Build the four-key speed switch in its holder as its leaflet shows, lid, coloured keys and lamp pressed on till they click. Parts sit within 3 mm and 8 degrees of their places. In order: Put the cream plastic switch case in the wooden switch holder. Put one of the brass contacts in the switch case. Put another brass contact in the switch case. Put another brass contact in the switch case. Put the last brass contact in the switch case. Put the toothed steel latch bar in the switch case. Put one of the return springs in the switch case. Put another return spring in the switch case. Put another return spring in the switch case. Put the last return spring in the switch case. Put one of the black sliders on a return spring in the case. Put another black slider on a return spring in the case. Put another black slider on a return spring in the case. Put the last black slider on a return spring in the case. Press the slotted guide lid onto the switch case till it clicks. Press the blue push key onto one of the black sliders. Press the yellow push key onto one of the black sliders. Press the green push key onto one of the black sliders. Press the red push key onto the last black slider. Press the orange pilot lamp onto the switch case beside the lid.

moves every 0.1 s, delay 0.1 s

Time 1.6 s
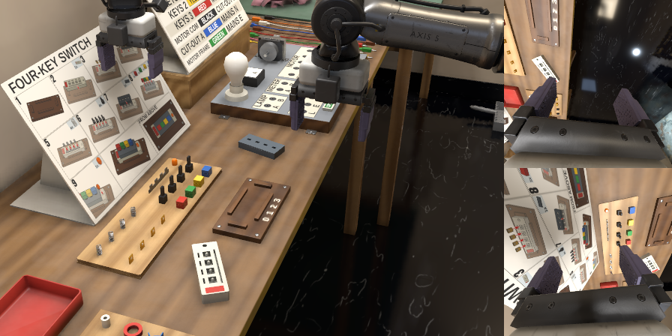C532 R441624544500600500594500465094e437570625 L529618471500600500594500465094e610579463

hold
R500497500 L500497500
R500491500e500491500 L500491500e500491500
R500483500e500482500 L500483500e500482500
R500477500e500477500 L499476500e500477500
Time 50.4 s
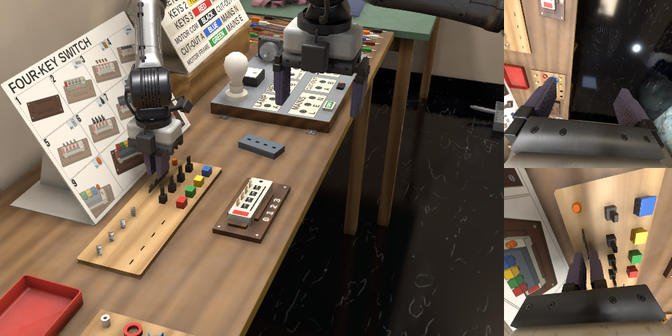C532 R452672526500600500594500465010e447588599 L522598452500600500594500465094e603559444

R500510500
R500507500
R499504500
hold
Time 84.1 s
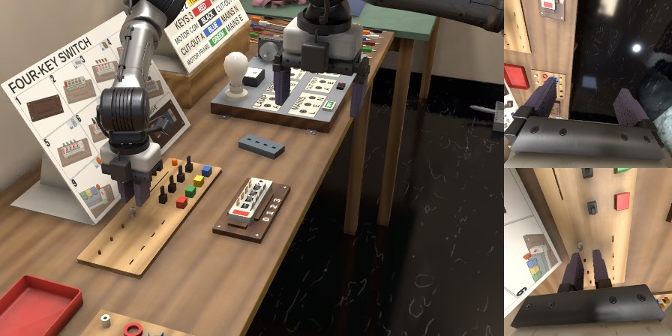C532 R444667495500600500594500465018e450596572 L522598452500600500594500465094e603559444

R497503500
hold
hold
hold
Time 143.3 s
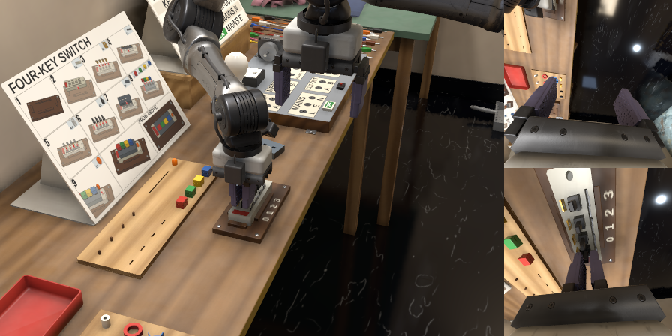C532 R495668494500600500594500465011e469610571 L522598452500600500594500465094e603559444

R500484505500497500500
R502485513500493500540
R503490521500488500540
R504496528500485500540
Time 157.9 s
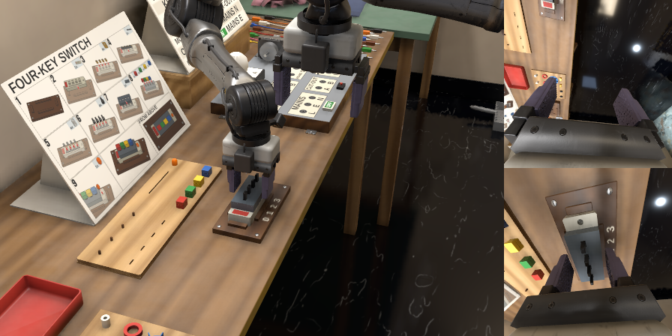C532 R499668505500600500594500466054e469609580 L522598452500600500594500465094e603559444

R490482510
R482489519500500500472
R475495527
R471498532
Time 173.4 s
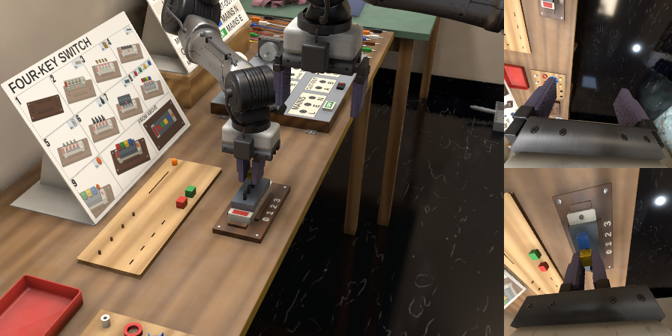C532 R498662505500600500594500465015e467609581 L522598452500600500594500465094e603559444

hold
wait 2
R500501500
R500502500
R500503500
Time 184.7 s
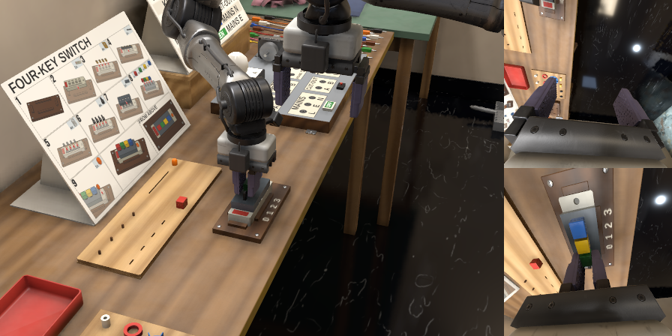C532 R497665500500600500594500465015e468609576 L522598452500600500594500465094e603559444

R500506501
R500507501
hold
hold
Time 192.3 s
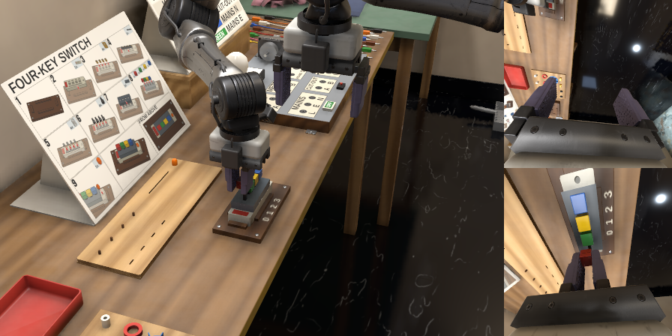C532 R494661495500600500594500465015e467609572 L522598452500600500594500465094e603559444

R502504500
R500502500
hold
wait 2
R500501500
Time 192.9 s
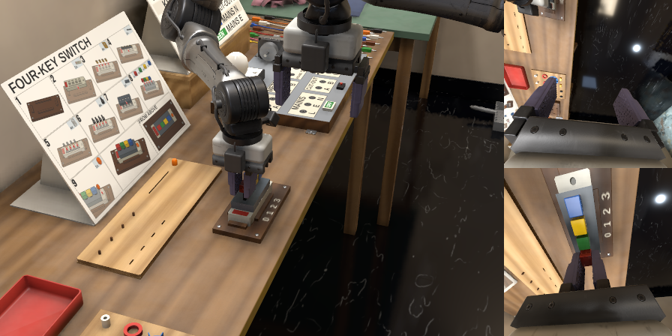C532 R495662495500600500594500465015e468609572 L522598452500600500594500465094e603559444

R500503500
R500504500
R500504500
R500504500
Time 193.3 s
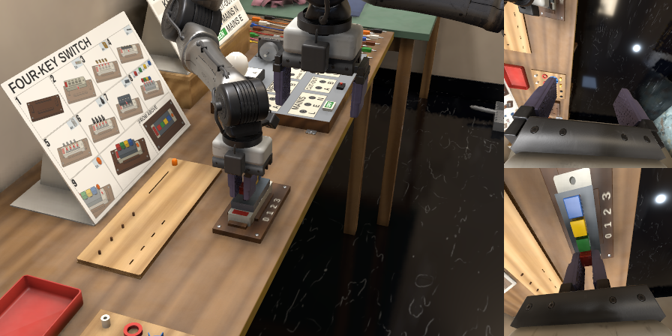C532 R495664495500600500594500465015e468609572 L522598452500600500594500465094e603559444

R500504500e498499498
R500504500
R499503500
hold
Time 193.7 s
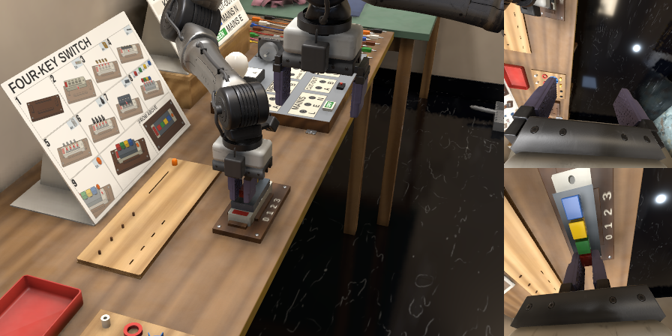C532 R495665495500600500594500465015e468609572 L522598452500600500594500465094e603559444

hold
R500503500
R500505500
R500506501
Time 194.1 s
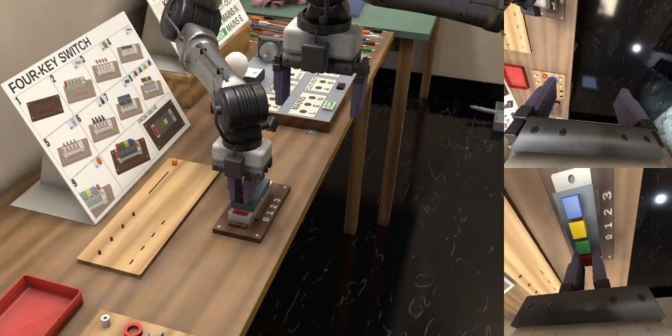C532 R495665495500600500594500465015e468609571 L522598452500600500594500465094e603559444

R500507501
hold
hold
R501505501
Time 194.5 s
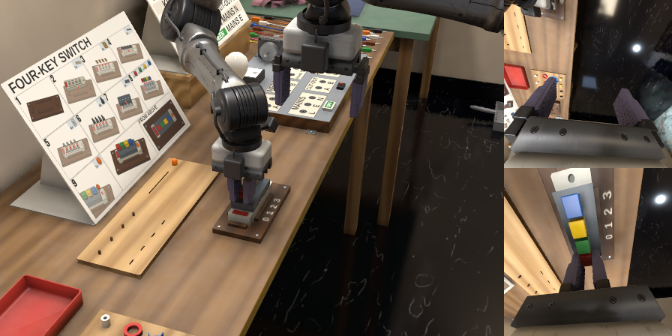C532 R495665495501600500594500465016e468609571 L522598452500600500594500465094e603559444

R501503501
R500502501
R500501501
hold
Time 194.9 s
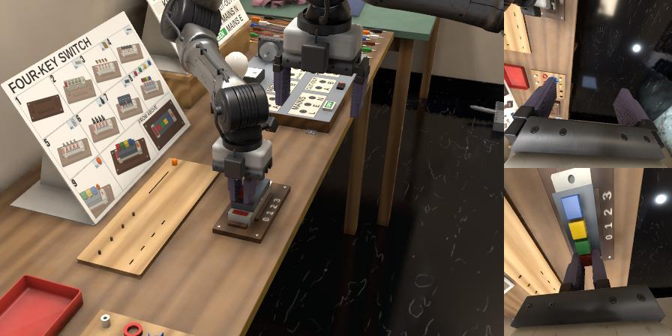C532 R495665495500600500594500465015e468609572 L522598452500600500594500465094e603559444

hold
R500501500500500500510
R500501500500500500507
hold
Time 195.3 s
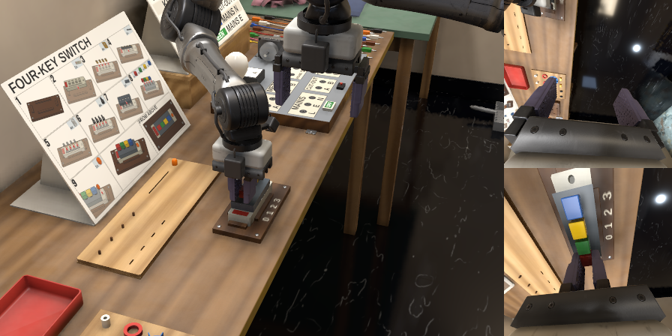C532 R495665495500600500594500465015e468609572 L522598452500600500594500465094e603559444

hold
hold
hold
R500499501
R500495501
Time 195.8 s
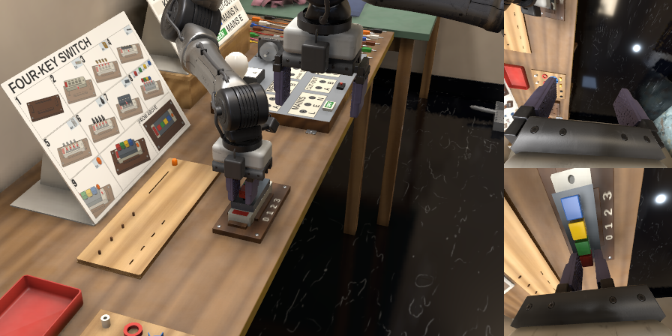C532 R495665495500600500594500465022e468609572 L522598452500600500594500465094e603559444

R499491501
R496487505
R491485512
R483489524
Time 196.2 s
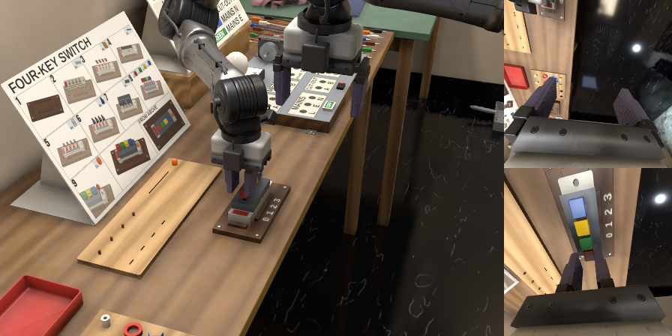C532 R494661497500600500594500465022e466609573 L522598452500600500594500465094e603559444

R477494533
R473498539
R472500540
R472500540
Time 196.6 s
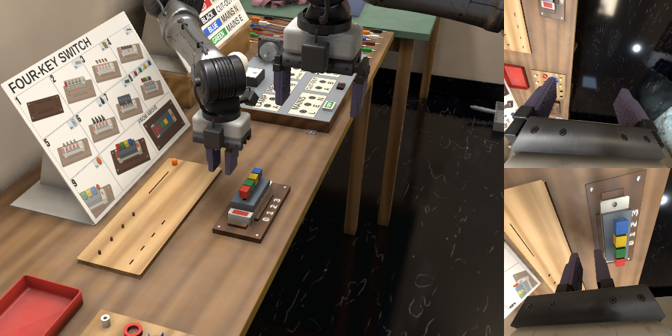C532 R482659513500600500594500465022e456599590 L522598452500600500594500465094e603559444

R472500541
R472500541
R472501540
R473501539
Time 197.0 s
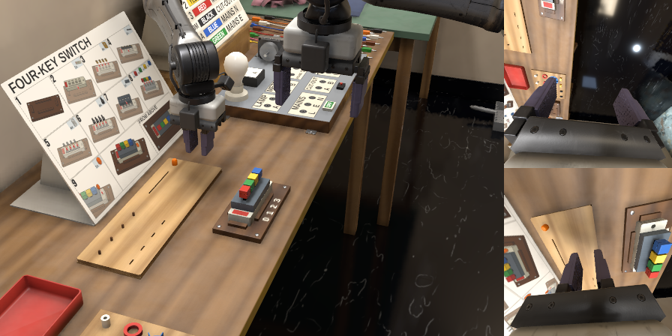C532 R472659528500600500594500465022e449589601 L522598452500600500594500465094e603559444

R474501537
R478504531
R483509524
R490514515
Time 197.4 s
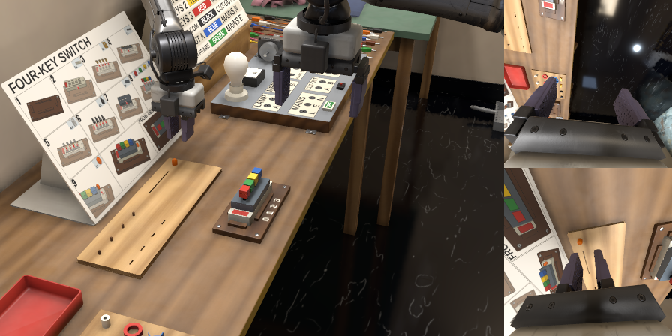C532 R461660543500600500594500465022e442574611 L522598452500600500594500465094e603559444

R496517509
R499517503
R499515501
R499511500
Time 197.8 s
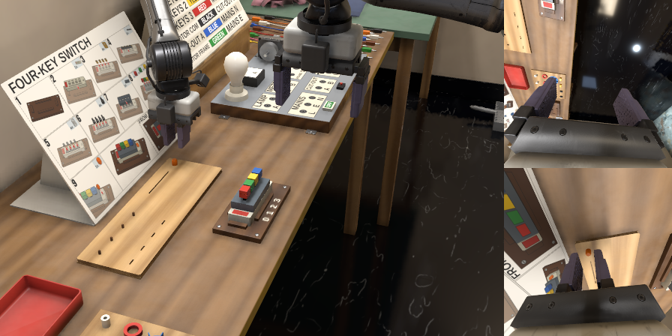C532 R459668546500600500594500465022e444575612 L522598452500600500594500465094e603559444

R500507500
hold
R500501500
hold
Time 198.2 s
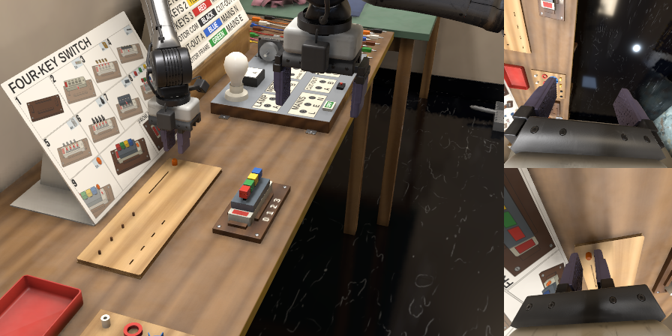C532 R459670546500600500594500465022e445576612 L522598452500600500594500465094e603559444

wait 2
R500503500
R500506500
R500510500
R500513500
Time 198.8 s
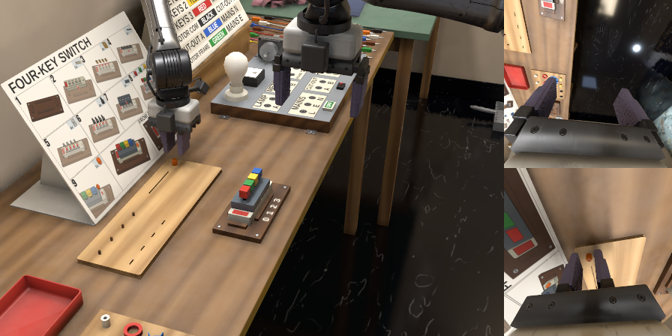C532 R459671546500600500594500465022e445577612 L522598452500600500594500465094e603559444

R500513500
R500510500
R500507500
R499505501
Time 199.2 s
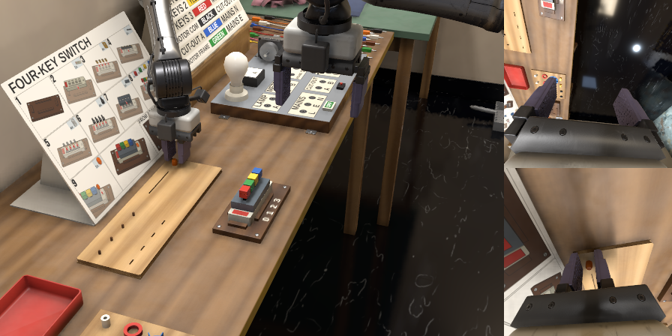C532 R459676546500600500594500465022e448581611 L522598452500600500594500465094e603559444

hold
hold
R500500500500500500478
hold
hold
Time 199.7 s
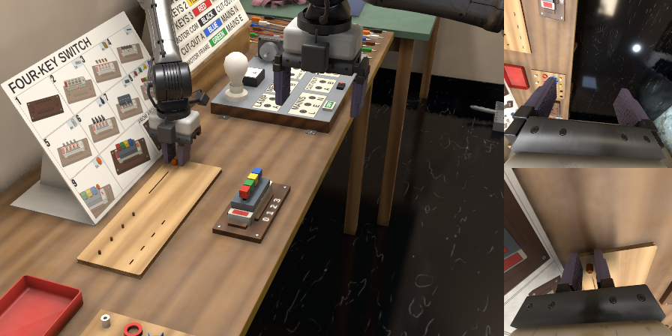C532 R459677546500600500594500465022e448582611 L522598452500600500594500465094e603559444

hold
hold
hold
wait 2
R500497500
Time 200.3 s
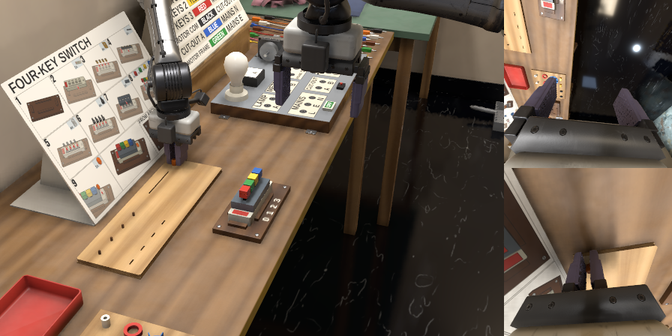C532 R459677546500600500594500465011e448582611 L522598452500600500594500465094e603559444

R500493500
R500486500
R500480500
R500475500
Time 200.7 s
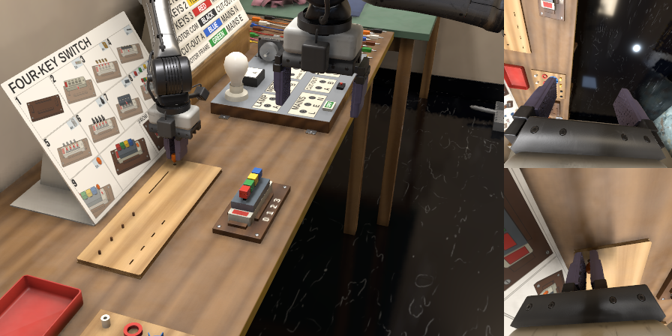C532 R459673546500600500594500465011e447579611 L522598452500600500594500465094e603559444

R500473499
R503474498
R507476496
R515482492
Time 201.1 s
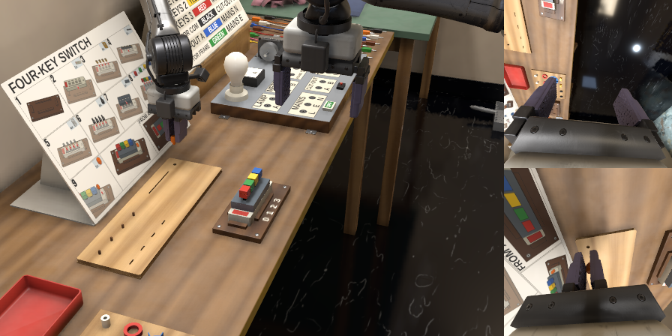C532 R461660546500600500594500465011e441571612 L522598452500600500594500465094e603559444

R523487488
R533493482
R540498478
R544500475
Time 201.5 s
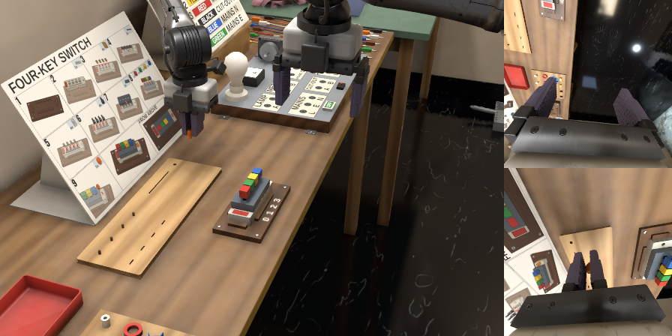C532 R473657539500600500594500465011e446580610 L522598452500600500594500465094e603559444

R544500475
R543500476
R543501476
R540503478
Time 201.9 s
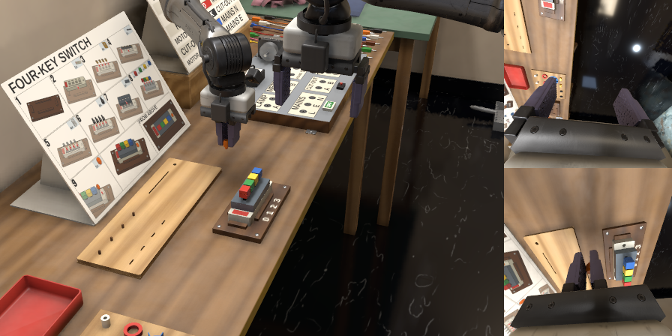C532 R492657528500600500594500465011e458597601 L522598452500600500594500465094e603559444

R534505482
R524510487
R516514491
R509517495
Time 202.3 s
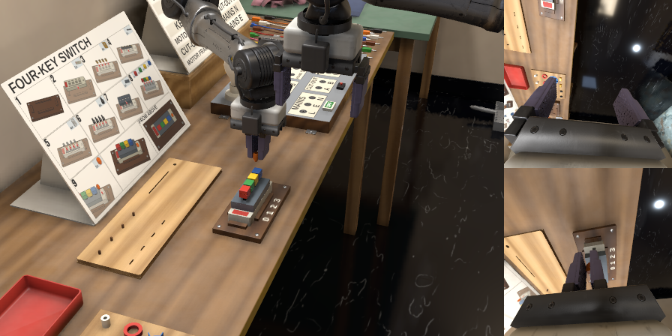C532 R504661522500600500594500465011e467606595 L522598452500600500594500465094e603559444

R504518498
R500516500
R500513501
R500509500
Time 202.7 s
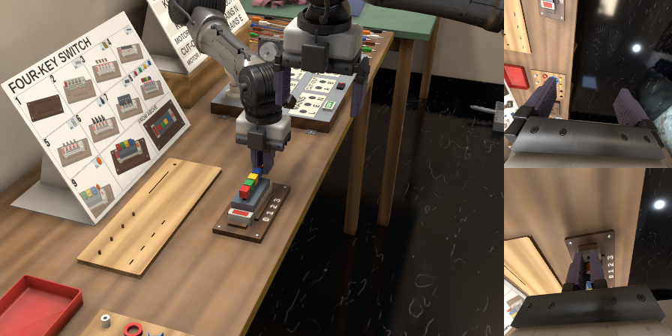C532 R504667521500600500594500465011e470607594 L522598452500600500594500465094e603559444

R500505500
R500502500
hold
hold
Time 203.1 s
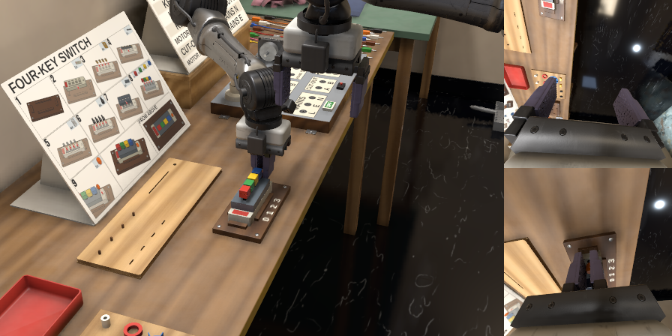C532 R505669521500600500594500465011e470608594 L522598452500600500594500465094e603559444

hold
R500501500
R500502500
R500503500
R500504500
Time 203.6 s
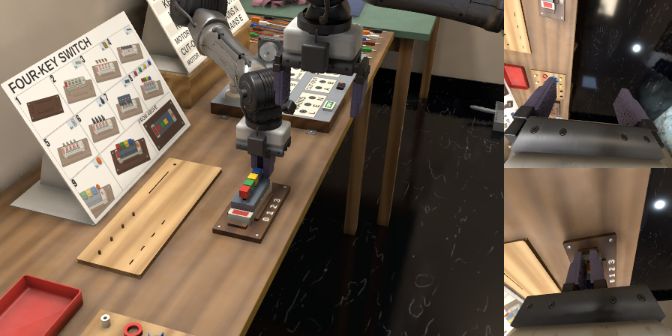C532 R505670521500600500594500465011e470608594 L522598452500600500594500465094e603559444

R500505500
R500505500
R500504500
hold
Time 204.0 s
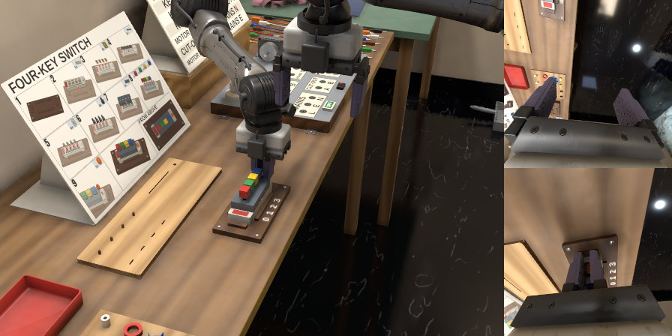C532 R505671521500600500594500465011e471608594 L522598452500600500594500465094e603559444

R500500500
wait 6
R500502500
R500504500
R500506500
R500507500
R500507500
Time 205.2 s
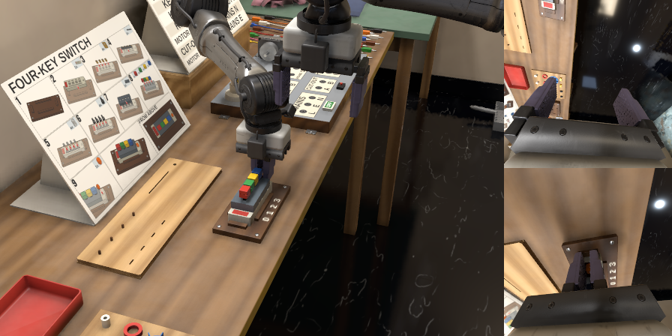C532 R505672521500600499594499465011e471608594 L522598452500600500594500465094e603559444

hold
R500504500
R500502500
R500501500
hold
R500500500
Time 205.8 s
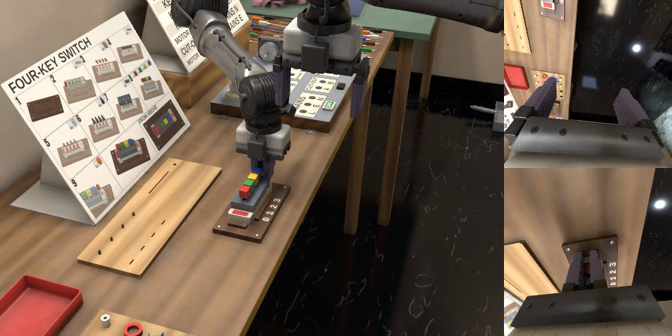C532 R505672521500600500594500465011e471608594 L522598452500600500594500465094e603559444

hold
hold
R500500500500500500510
R500500500500500500508
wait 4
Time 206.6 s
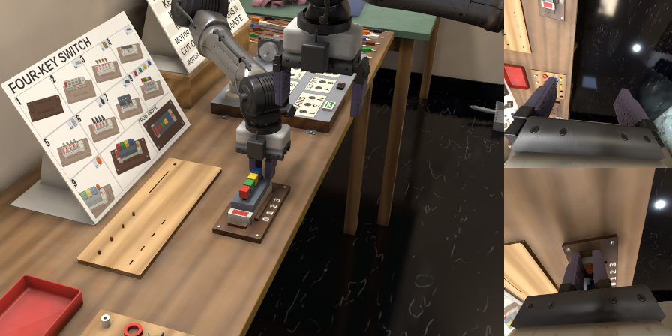C532 R505672521500600500594500465019e471608594 L522598452500600500594500465094e603559444

R500498500
R500495500
R500489500
R500482500
